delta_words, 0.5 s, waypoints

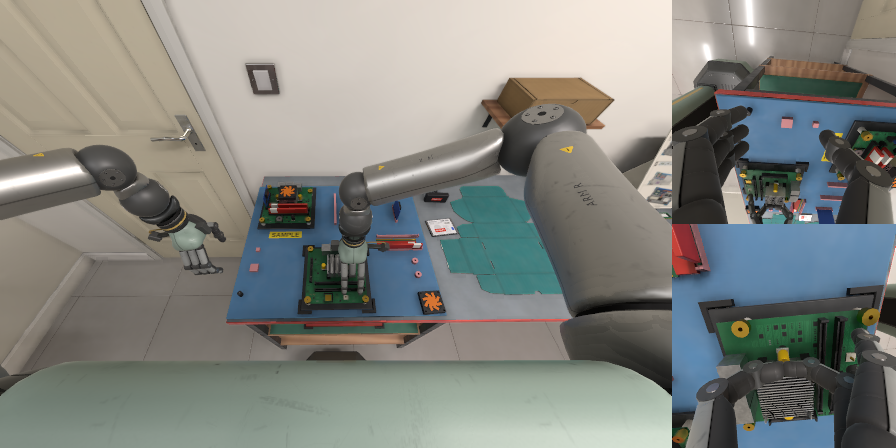R 47 634 301, 1 100 -3, 1 -3 -100, 0, tips 0 -8 125, 23 81 144, 0 5 127, -23 81 143. L -336 558 302, 17 98 0, -1 0 100, 82, tips 0 51 145, 23 -49 146, 0 -49 146, -23 -49 146. Base. Head 0 54. Camera 692, 0 81 59, 100 0 0

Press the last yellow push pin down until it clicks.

R right 3 up 16 near 1 tipaway 0 open 17t500490505i500520487m500513505r500521486 L away 2 open 1t500500500i500499500m500499500r500500500 B500500500
